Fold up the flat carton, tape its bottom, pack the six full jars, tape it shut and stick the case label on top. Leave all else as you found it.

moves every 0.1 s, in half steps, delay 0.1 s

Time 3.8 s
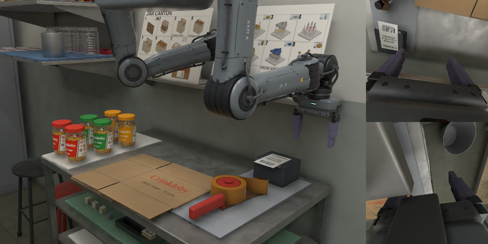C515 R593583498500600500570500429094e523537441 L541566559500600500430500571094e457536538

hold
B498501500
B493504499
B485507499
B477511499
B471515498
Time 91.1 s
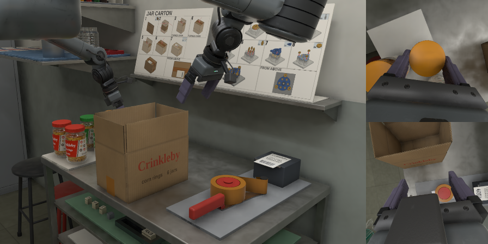C515 R505552508463585538571500570094e543494409 L438599625541591510525500403071e368500566

L501412502500504500500
L498394505500504500500
L500394500500504500500
L501396497500506500500
L502398495500506500500
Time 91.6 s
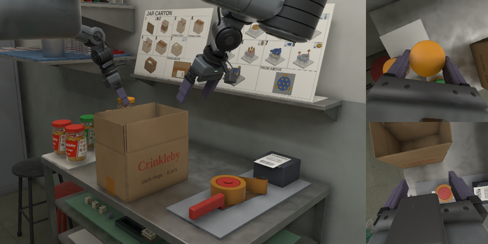C515 R505552508463585538571500570094e543494409 L438578625541591509522500402071e359490569

L513408479500506500500
L522422460498506501500
L533438439498506501500e488470503
L541446426500506500500
L544450419500508500500
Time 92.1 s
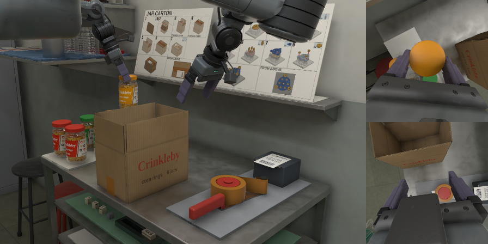C515 R505552508463585538571500570094e543494409 L442554616541591507516500401071e353480570

L544450419499508498500
L545450420497506499500
L544452419498506501500
L546456418500508500500
L546462418500508500500
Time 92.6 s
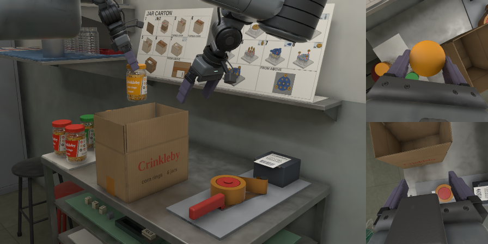C515 R505552508463585538571500570094e543494409 L456539591542591504509500400071e356476571

L546474413500506500500
L549488410500504500500
L550498407499506498500
L550500407497506499500
L550502407498506501500e565494499
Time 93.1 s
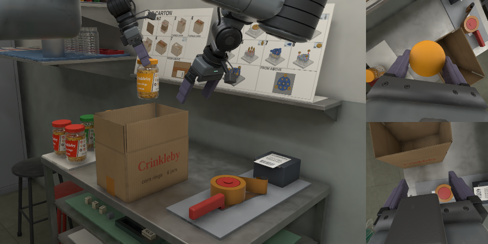C515 R505552508463585538571500570094e543494409 L468534569542591502504500400071e366476572

L551502409500506500500e568476497
Re502496499 L549502410e569480493
L544502414500504500500
L530500446
L508500484
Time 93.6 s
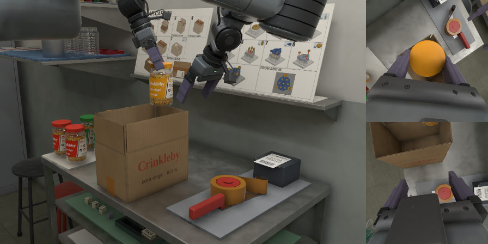C515 R505552507463585538571500570094e543494409 L482535542542591499499500400071e386473570

hold
hold
L500544500500500496500
L498588501500500494500
L497606499499500487500
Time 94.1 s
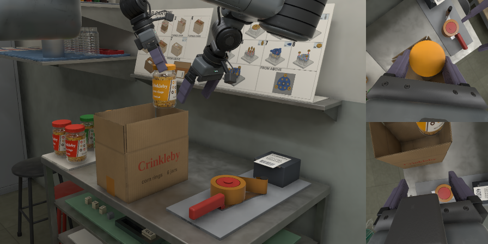C515 R505552508463585538571500570094e543494409 L482542541544590499499500400071e384479570

L498606501500500480500
L498608501500500485500
L502608499
L512608502500500506500e527542482
L518608501501500517500
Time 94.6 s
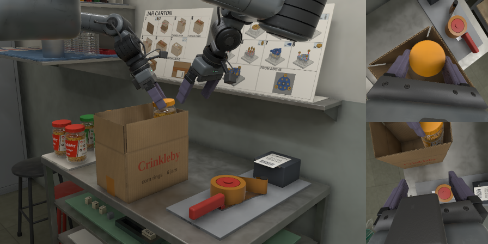C515 R505553508463585538571500570094e543494409 L483568541553585499499500400071e377495568

L520602500500500515500
L513594499500500511500
L502574499500500506500
L500552500
L500530500
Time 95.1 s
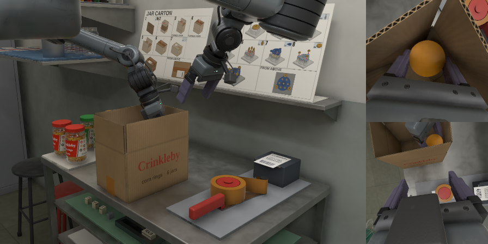C515 R505553507463585538571500570094e543494409 L486595541542591499499499400071e390504561

L500516500500500500510
L501506502500500500508
hold
hold
hold
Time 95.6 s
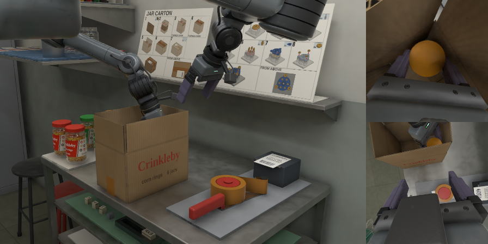C515 R505552508463585538571500570094e543494409 L486600541542591499499499400071e390506560

hold
hold
hold
L497470499
L496436500
L488414503
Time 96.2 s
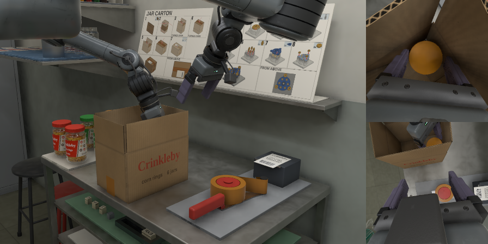C515 R505552507463585538571500570094e543494409 L486593541543590499499500400079e389503562

L478402500
L478396500
L484396503501498502511
L488408512500494500500
L483428527500490500500
